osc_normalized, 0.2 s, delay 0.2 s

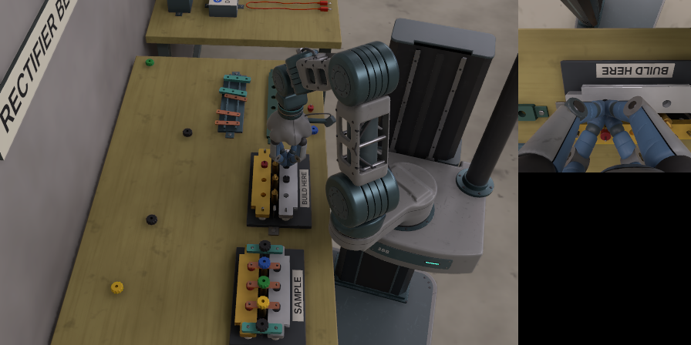R -13 -296 67, 0 0 -100, 87 -50 0, 0, tips 0 -6 158, 7 0 157, 0 9 158, -7 0 158. Base. Camera 960 -83 1122, -64 -19 -75, -30 96 1

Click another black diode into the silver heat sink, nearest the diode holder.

[0.000, -0.001, 0.085, 0.000, 0.000, 0.000, 1.00, 0.000, -0.019, 0.007, 0.028, 0.000, 0.015, 0.000, 0.030, 0.018, -0.030, 0.000, 0.015, 0.000, 0.000, 0.000]
